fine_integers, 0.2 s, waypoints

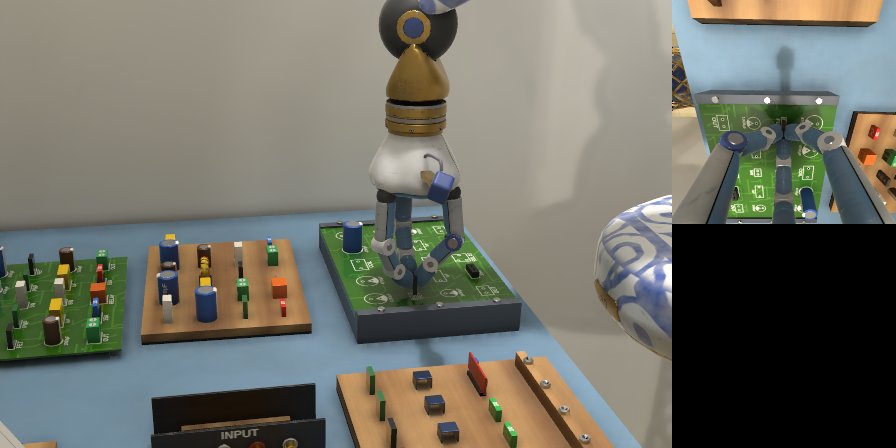R 429 11 54, 0 8 -100, 90 -43 -3, 1, tips 0 -9 146, 8 4 145, -7 4 144. Base. Camera 604 848 455, -11 -92 -38, -99 11 1
42855,1086,5393,-26047,-16402,-647,100,0,-911,14557,760,363,14542,-708,366,14404,0,0,0

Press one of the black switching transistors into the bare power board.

42853,1089,4773,-26048,-16419,-616,0,100,489,13757,-645,-1030,13439,446,-305,13705,-6,8,0
